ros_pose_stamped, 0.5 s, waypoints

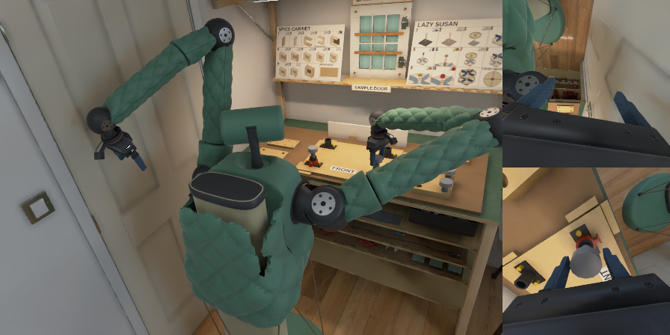R 648 -256 125, 0 0 -100, -95 31 1, 60. L -120 424 427, 32 12 -94, 6 99 15, 110. Base. Camera -765 -585 991, 69 51 -51, 52 -84 -14
right_pose: {position: {x: 0.6482, y: -0.2559, z: 0.1250}, orientation: {x: 0.587, y: -0.809, z: -0.003, w: 0.001}}
right_gripper: {position: 0.0604}
left_pose: {position: {x: -0.1195, y: 0.4241, z: 0.4267}, orientation: {x: 0.042, y: 0.984, z: 0.068, w: 0.162}}
left_gripper: {position: 0.1100}
base: {forward: 0.0000, left: 0.0000, turn_left: 0.000}

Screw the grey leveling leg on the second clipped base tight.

right_pose: {position: {x: 0.6492, y: -0.2557, z: 0.1221}, orientation: {x: 0.863, y: -0.506, z: 0.000, w: -0.001}}
left_pose: {position: {x: -0.1193, y: 0.4242, z: 0.4266}, orientation: {x: 0.042, y: 0.984, z: 0.068, w: 0.162}}
base: {forward: 0.0000, left: -0.0001, turn_left: 0.000}
